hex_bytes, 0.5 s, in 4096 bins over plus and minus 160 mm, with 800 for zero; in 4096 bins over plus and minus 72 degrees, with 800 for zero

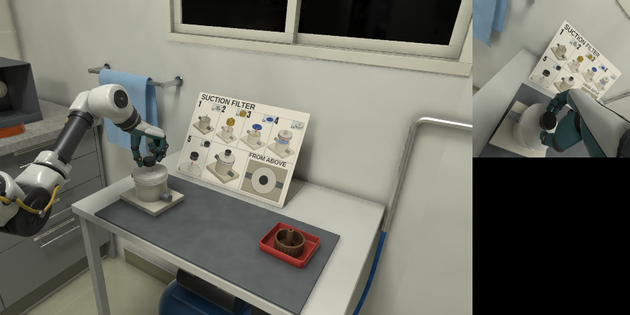R -235 422 872, 0 100 0, 66 0 75, 40, tips 15 20 124, 24 74 125, 6 74 125, -10 41 64, -22 40 57. Base. Camera 568, 2 42 91, 100 -4 0

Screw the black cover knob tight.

7F18057FD8047FF1F89798008008008008008008008008008008018198017FA814800800800
